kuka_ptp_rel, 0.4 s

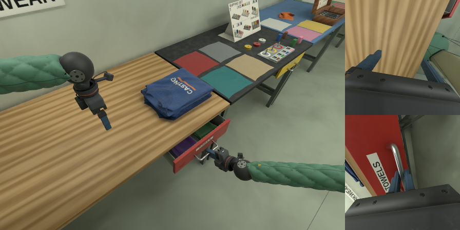R joints 41 60 -95 115 -43 -25 10, 587 -195 686, 68 56 -47, -36 -30 -88, 12. L joints 90 65 -97 134 84 -84 18, 551 267 1015, 0 -1 -100, -77 -64 0, 108. Torso joints 734. Base. Head 0 48. Camera 137 0 1491, 66 0 -75, 0 -100 0

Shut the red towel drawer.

R: PTP_REL {A1 3.85, A2 -3.87, A3 -1.91, A4 -2.51, A5 4.71, A6 -0.66, A7 -2.13}
R: GRIP(0.4)
L: PTP_REL {A1 0.37, A2 5.20, A3 0.44, A4 0.15, A5 0.55, A6 -0.63, A7 -5.13}
L: GRIP(107.8)
